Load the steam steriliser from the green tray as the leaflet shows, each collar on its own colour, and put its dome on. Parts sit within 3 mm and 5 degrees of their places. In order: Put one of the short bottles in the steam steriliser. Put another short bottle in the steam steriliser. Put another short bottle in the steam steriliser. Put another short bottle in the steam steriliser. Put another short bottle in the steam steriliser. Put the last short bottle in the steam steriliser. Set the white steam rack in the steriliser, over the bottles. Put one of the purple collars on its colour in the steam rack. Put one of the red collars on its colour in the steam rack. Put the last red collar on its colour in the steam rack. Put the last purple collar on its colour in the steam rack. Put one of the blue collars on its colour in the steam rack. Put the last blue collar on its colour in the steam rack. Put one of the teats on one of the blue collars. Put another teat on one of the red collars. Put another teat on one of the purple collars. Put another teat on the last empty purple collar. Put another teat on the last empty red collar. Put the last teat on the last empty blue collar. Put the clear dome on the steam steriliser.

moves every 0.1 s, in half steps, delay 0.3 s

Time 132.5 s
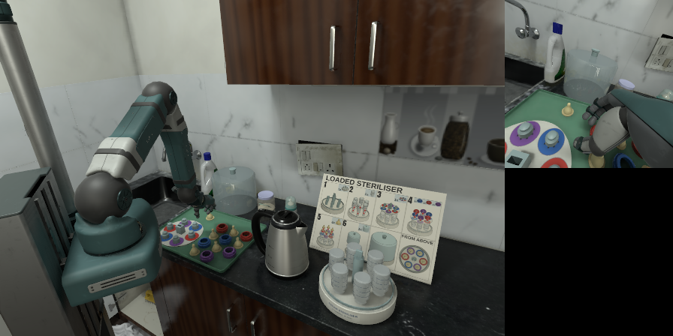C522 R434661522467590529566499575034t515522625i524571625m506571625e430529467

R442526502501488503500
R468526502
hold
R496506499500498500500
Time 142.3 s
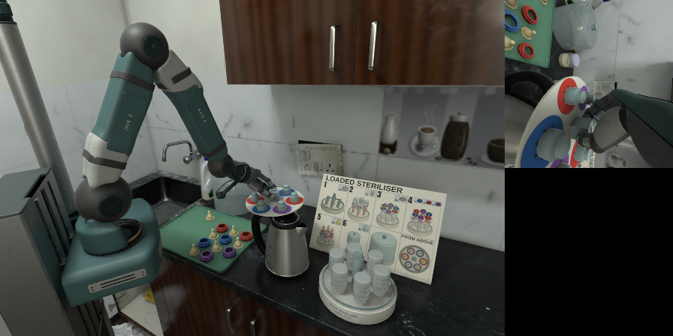C522 R519613466571569489514500599020t515530624i523566625m506565625e449495418

R596506432499522497500
R596510432499522497500
R596512430501522498500
R596518432500520500500
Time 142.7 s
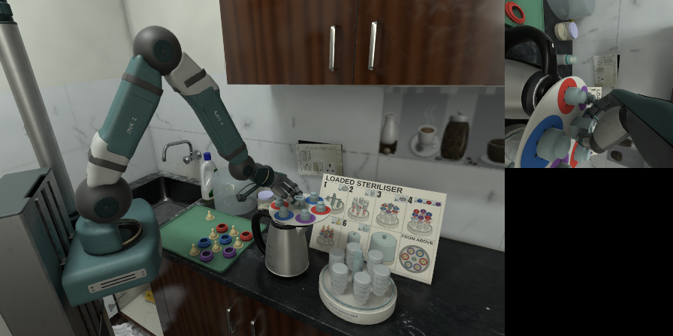C522 R541614450568569476533500594020t516530624i523566625m506565625e457498415

R593524434500518500500
R593532435500518500500
R587540440501516498500
R572550452499512497500
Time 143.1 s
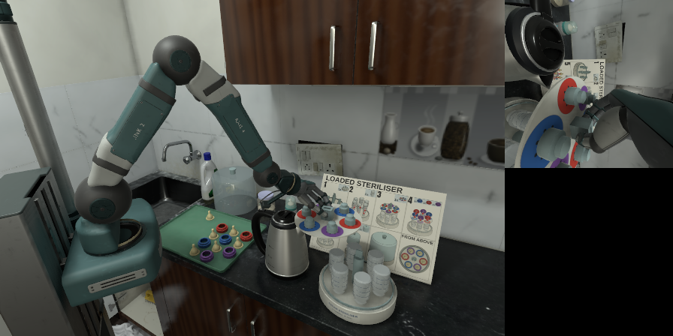C522 R557618438564569468545500589020t516530624i523566625m506565625e468504411

R554558465499508497500
R530550480
R513538492500502500500
R503520499t500514496i499492498
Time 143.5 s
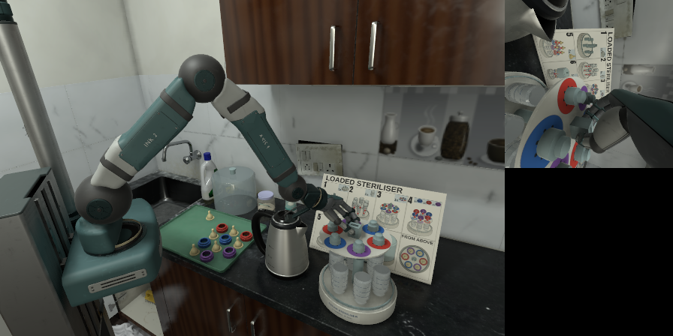C522 R573629427561569462553500585020t516530624i523566625m506565625e480515409

R500508500
hold
hold
hold
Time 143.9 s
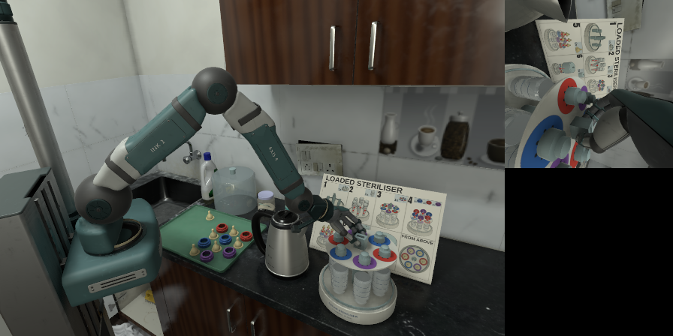C522 R574633426561569461553500585020t515530624i523566625m506565625e483519409

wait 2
R501504504499500502500
R499508508501500504500
R500512506
R499512504499500502500
R499512502
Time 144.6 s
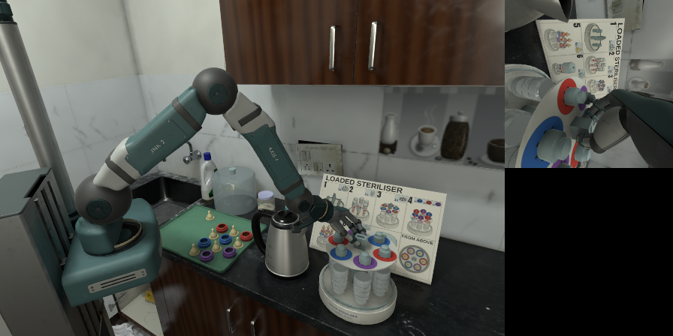C522 R574634427560570461553501585020t515530624i523566625m506565625e484519410

R500512500
R500514500
R500514500
R498514499
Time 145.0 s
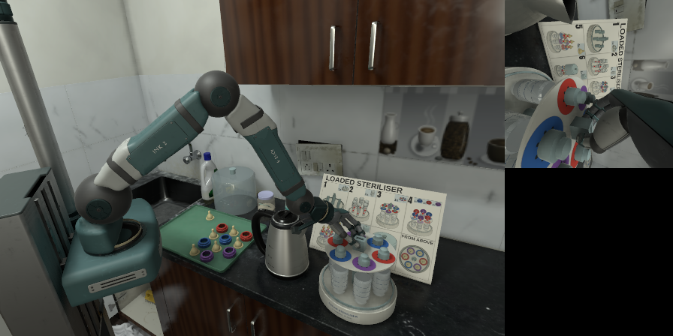C522 R574636428559571461553502585020t515530624i523566625m506565625e485521410

R498514499
R500514500
R500514500
hold
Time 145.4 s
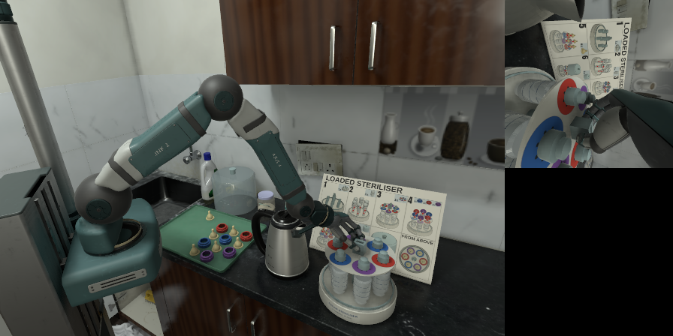C522 R574640428559571461553502585020t515530624i523566625m506565625e486524411

hold
hold
hold
hold
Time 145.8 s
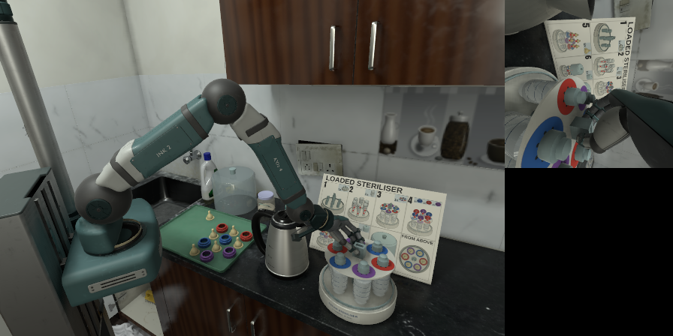C522 R574642428560571461553501585020t515530624i523566625m506565625e487525411

Rt501507498i500496499m500497499
Rt501500500i500499500m500499500
Rt500498500i500502500m500502500
Rt500496500i500505500m500505500
Rt500493500i500507500m500507500
Ri500505500
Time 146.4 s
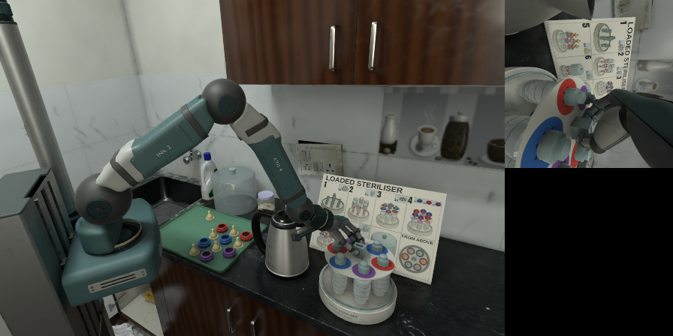C522 R574642428560571461553501585022t515528624i523566625m506565625e487525411

Rt500496500i500502500
R500498500
R500488500
R499476502t500496500i500504500m500504500
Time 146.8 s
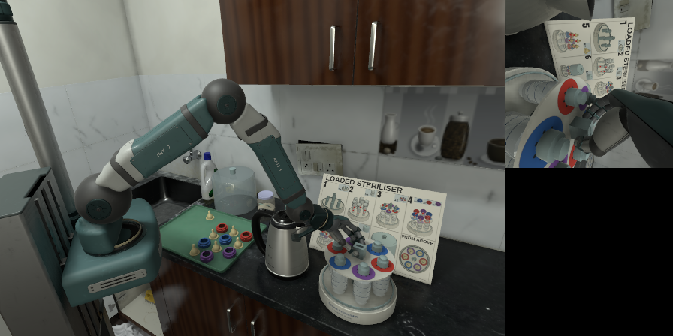C522 R574642428559571461553501585035t515522624i523573625m506572625e487525411

R491458503t500487500i500513500m500513500
R480442508500498500500
R455440523502494501500
R429448536501492503500
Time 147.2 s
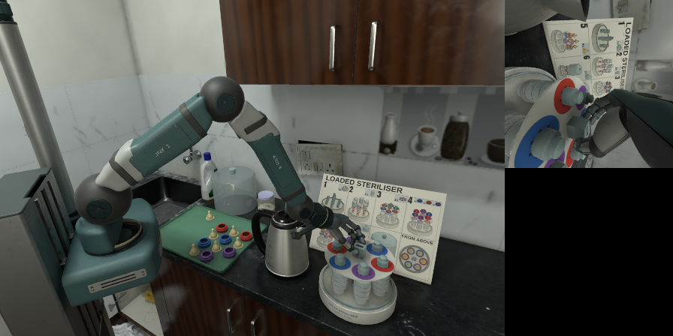C522 R574638428559571462553502585040t515520624i523575625m506575626e485521411

R416458544503490505500
R413464547504490506500
R411472549506490506500
R407476552506490508500
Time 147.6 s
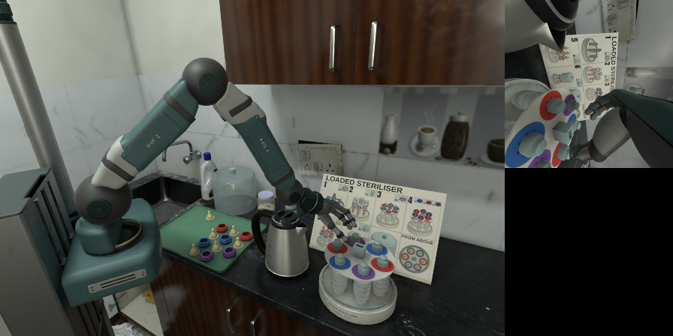C522 R563627433561571465549501587061t515509624i523585625m506585626e474509412

R407480552507490511500
R407482552507490511500
R407488554507490511500
R405494553506490513500
